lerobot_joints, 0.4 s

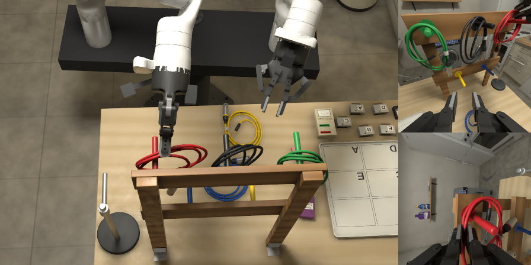R joints 58 34 47 49 7 47 -119, 750 -24 1324, 91 -4 -42, -42 -8 -90, 8. L joints 54 -6 43 105 -12 22 19, 593 210 1224, 80 -27 -53, -33 -95 0, 26. Camera 1172 37 2215, -45 0 -89, -3 100 2
{"right_j1.pos": 57.9, "right_j2.pos": 33.5, "right_j3.pos": 47.5, "right_j4.pos": 49.2, "right_j5.pos": 7.2, "right_j6.pos": 46.8, "right_j7.pos": -118.9, "right_grip.pos": 10, "left_j1.pos": 54.1, "left_j2.pos": -5.8, "left_j3.pos": 43.1, "left_j4.pos": 104.8, "left_j5.pos": -11.8, "left_j6.pos": 22.1, "left_j7.pos": 18.6, "left_grip.pos": 31}

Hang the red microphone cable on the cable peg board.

{"right_j1.pos": 59.1, "right_j2.pos": 33.5, "right_j3.pos": 48.3, "right_j4.pos": 51.4, "right_j5.pos": 7.9, "right_j6.pos": 44.9, "right_j7.pos": -120.3, "right_grip.pos": 62, "left_j1.pos": 54.1, "left_j2.pos": -5.8, "left_j3.pos": 43.1, "left_j4.pos": 104.8, "left_j5.pos": -11.8, "left_j6.pos": 22.2, "left_j7.pos": 18.6, "left_grip.pos": 31}
